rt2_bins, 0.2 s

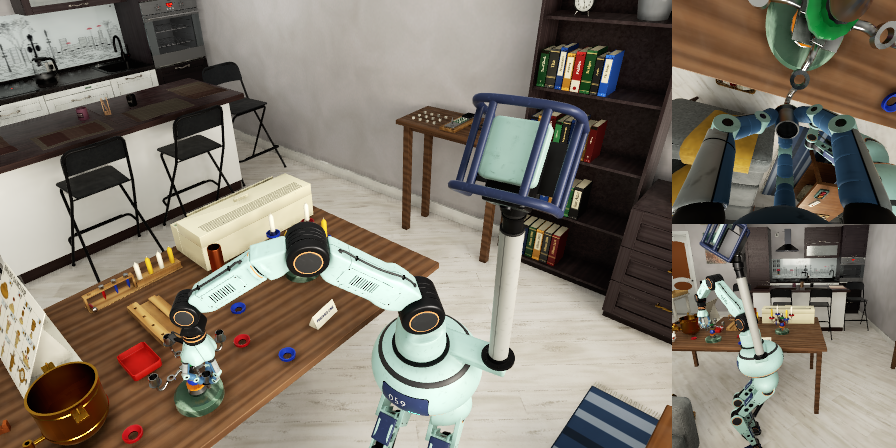R 347 -461 180, 0 -1 -100, -90 44 0, 20, tips 0 -16 145, 17 11 146, -14 10 146. Base. Camera 927 393 1230, -71 -48 -52, -53 85 -6

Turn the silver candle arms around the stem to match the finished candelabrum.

0 131 127 128 128 129 118 246 128 128 128 128 128 128 128 128 128 128 128 128
